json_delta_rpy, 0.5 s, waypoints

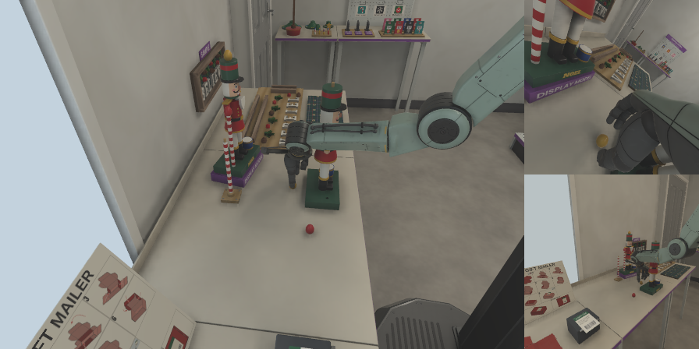R 606 -230 51, 0 0 -100, 7 -100 0, 52, tips 20 20 149, 31 91 150, 8 91 150, -13 48 80. Base. Camera 500 655 739, 19 -77 -61, -98 -21 -3

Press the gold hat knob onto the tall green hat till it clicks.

{"arm": {"position": {"x": 0.0, "y": 0.1, "z": -13.4}, "rotation": {"roll": -0.4, "pitch": 0.1, "yaw": 0.4}, "grip": 0.32, "thumb": {"thumb_x": 0.1, "thumb_y": 8.3, "thumb_z": -0.6}, "index": {"index_x": -0.5, "index_y": -6.9, "index_z": -0.5}, "middle": {"middle_x": 0.0, "middle_y": -6.1, "middle_z": -0.5}, "ring": {"ring_x": 0.0, "ring_y": 0.0, "ring_z": -1.0}}, "base": {"forward": 0.1, "left": 0.0, "turn_left": 0.0}}
